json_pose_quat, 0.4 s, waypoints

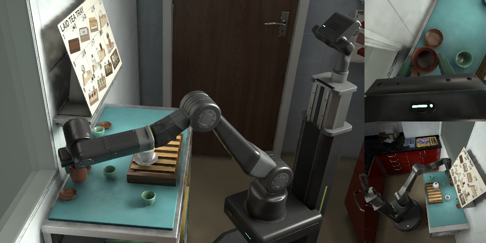R 711 -216 84, -1 -47 -88, -100 1 1, 55. Base. Camera 884 890 927, -39 -76 -52, -90 44 2
{"arm": {"position": [0.711, -0.216, 0.084], "rotation": [0.174, 0.684, -0.688, 0.169], "gripper": 0.055}, "base": [0.000, 0.000, 0.000]}

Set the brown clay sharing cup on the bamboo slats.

{"arm": {"position": [0.626, -0.194, 0.112], "rotation": [0.184, 0.655, -0.714, 0.164], "gripper": 0.045}}
